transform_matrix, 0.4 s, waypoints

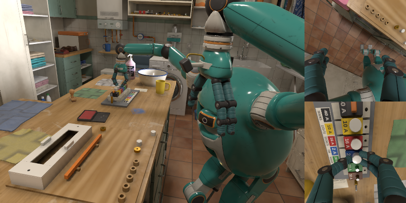R 420 -634 87, 3 -1 -100, 88 -48 3, 16, tips 0 -16 145, 12 17 146, -12 18 146. L 369 296 292, 0 0 -100, 0 -100 0, 126, tips 0 75 145, 12 -74 147, -12 -74 147. Base. Camera 634 664 485, -30 -88 -36, -95 31 5
right matrix: 0.480 0.877 0.030 0.420 0.877 -0.480 -0.012 -0.634 0.004 0.032 -0.999 0.087; gripper: 0.016; thumb: 0.000 -0.016 0.145; index: 0.012 0.017 0.146; middle: -0.012 0.018 0.146
left matrix: 1.000 0.003 0.003 0.369 0.003 -1.000 -0.002 0.296 0.003 0.002 -1.000 0.292; gripper: 0.126; thumb: 0.000 0.075 0.145; index: 0.012 -0.074 0.147; middle: -0.012 -0.074 0.147
base: 0.000 0.000 0.000

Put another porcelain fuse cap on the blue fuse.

right matrix: 0.425 0.905 0.032 0.423 0.905 -0.425 -0.005 -0.607 0.009 0.031 -0.999 0.140; gripper: 0.037; thumb: 0.000 -0.028 0.146; index: 0.012 0.026 0.147; middle: -0.012 0.027 0.147
left matrix: 1.000 0.003 0.003 0.369 0.003 -1.000 -0.002 0.295 0.003 0.002 -1.000 0.292
